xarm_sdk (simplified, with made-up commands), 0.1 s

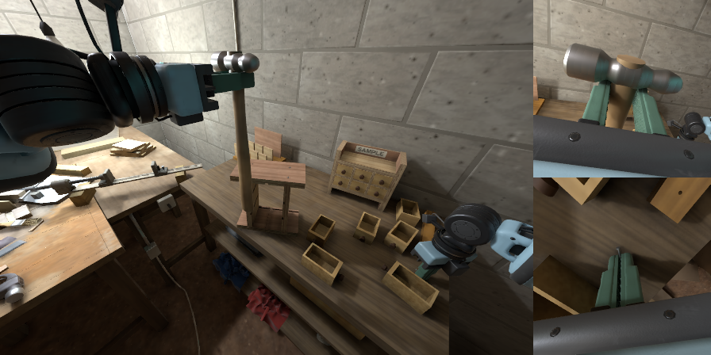R 422 -458 832, 0 0 -100, 1 -100 0, 1. L 518 12 1303, 63 -78 1, -78 -63 1, 25. Base. Head -4 35. Camera 201 -7 1333, 82 -6 -57, -7 -100 0
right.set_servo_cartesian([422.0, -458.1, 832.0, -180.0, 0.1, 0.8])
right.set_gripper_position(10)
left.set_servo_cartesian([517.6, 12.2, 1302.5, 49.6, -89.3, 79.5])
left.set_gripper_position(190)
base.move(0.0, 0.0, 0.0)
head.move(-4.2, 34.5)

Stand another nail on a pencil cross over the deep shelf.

right.set_servo_cartesian([421.5, -457.6, 848.0, -180.0, -0.1, 0.8])
right.set_gripper_position(0)
left.set_servo_cartesian([518.4, 12.8, 1300.3, 107.8, -87.2, 19.8])
left.set_gripper_position(0)
base.move(0.1, 0.1, 0.0)
head.move(-4.1, 34.5)
